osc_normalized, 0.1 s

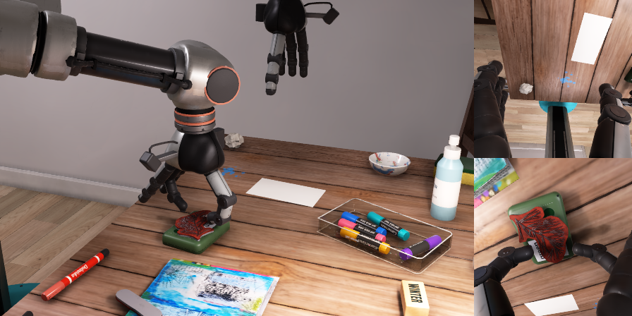R 607 -183 776, 0 0 -100, -93 36 0, 48, tips 0 -34 129, 23 101 131, 0 32 131, -23 101 130. L 658 109 936, 0 0 -100, 0 -100 0, 126, tips 0 76 145, 23 -74 147, 0 -74 147, -23 -74 147. Camera 933 -915 1193, -31 88 -37, 94 34 1

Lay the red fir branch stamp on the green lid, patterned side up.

[-0.006, 0.000, 0.078, 0.000, 0.000, 0.000, 0.23, 0.000, 0.000, 0.000, 0.000, 0.007, -0.009, 0.000, 0.000, 0.000, 0.000, 0.000, 0.000, 0.000, 0.000, 0.000, 0.000, 0.000, 0.000, -1.00, 0.000, 0.000, 0.000, 0.000, 0.000, 0.000, 0.000, 0.000, 0.000, 0.000, 0.000, 0.000]
